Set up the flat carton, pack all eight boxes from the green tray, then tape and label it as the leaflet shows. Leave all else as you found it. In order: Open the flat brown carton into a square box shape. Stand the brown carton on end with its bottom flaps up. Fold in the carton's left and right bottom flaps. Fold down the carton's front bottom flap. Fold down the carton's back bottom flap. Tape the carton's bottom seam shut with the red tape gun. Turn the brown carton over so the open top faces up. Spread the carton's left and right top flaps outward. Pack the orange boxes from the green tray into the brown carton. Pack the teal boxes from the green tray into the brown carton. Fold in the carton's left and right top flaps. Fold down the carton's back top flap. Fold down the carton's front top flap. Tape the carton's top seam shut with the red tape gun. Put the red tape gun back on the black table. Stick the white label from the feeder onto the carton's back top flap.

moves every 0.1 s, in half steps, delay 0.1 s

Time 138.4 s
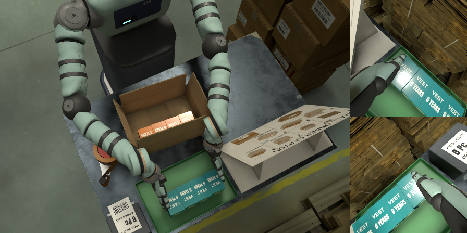C567 R507795308586550511466572439026t547587562i522622579m504630585e422764369 L528795318439550438431428510027t547413562i523377578m505369583e538755423

R488490541530498512500i500498503m499497500 L480490544527502517500i499503504m498505505
R488490541529498513500i500497504m498499498 L481492542527502517500
R489492539527498513500i500497504 L479492541526502516500i499503504
R490492535524498509500m499501496 L482492538523502513500m498504505
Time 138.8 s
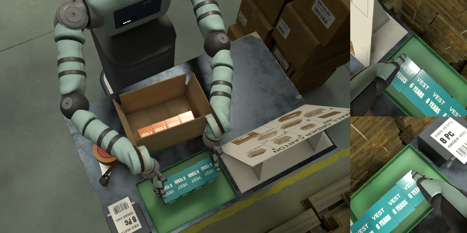C567 R503794317580555524458580457027t547587562i523623578m503630582e422757368 L524794327433555450440420492026t547413562i523378579m504370584e540751423

R495494524515498505500i499496505m499499500 L488494525514502508500i499504504
Rm500499502 Li499504504m499504505
Ri498495506m501499504
Rm501499504 L496496509501500503500i500505504
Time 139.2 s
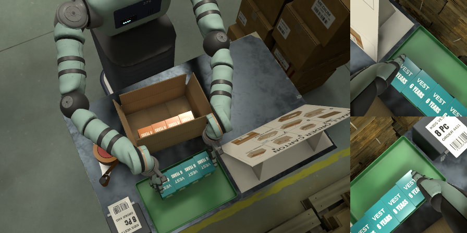C567 R502794319578556527455581461027t547587562i524623578m503630582e423756368 L523794329431556454443419488025t547413562i522379580m503371585e539750423

Ri498495506
Ri498494507m501498504 Li501505505
Rm501497505 L495494506i501504504
Ri498493507m501497504 Li501505505
